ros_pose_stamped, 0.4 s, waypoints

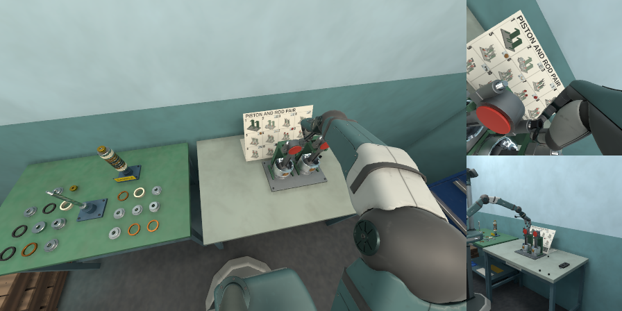R 366 639 314, 31 -1 -95, 5 100 0, 4, tips 16 33 125, 16 60 126, 7 45 63. Base. Head 79 55. Camera -46 244 841, 11 56 -82, 98 -19 0
pose: {position: {x: 0.3659, y: 0.6389, z: 0.3144}, orientation: {x: 0.023, y: 0.987, z: -0.004, w: 0.159}}
gripper: {position: 0.0044}
thumb: {thumb_x: 0.0156, thumb_y: 0.0333, thumb_z: 0.1245}
index: {index_x: 0.0157, index_y: 0.0602, index_z: 0.1263}
middle: {middle_x: 0.0067, middle_y: 0.0451, middle_z: 0.0630}
base: {forward: 0.0000, left: 0.0000, turn_left: 0.000}
head: {pan: 1.381, tilt: 0.961}

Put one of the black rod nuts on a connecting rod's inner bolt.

pose: {position: {x: 0.3659, y: 0.6391, z: 0.3144}, orientation: {x: 0.022, y: 0.987, z: -0.004, w: 0.159}}
gripper: {position: 0.0121}
thumb: {thumb_x: 0.0154, thumb_y: 0.0270, thumb_z: 0.1251}
index: {index_x: 0.0142, index_y: 0.0662, index_z: 0.1266}
middle: {middle_x: 0.0066, middle_y: 0.0452, middle_z: 0.0631}
base: {forward: -0.0001, left: 0.0000, turn_left: 0.000}
